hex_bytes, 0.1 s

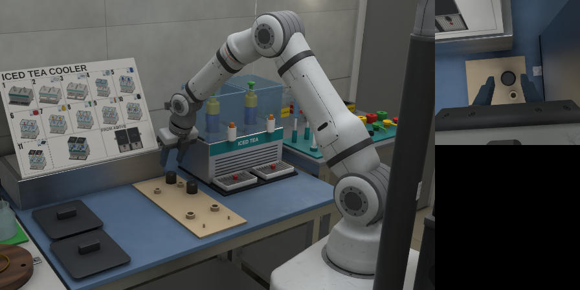R -126 609 1476, -23 92 32, 81 0 58, 46. Camera 691, 1 35 94, 100 -2 0

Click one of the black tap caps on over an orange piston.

7D980085F800800800944
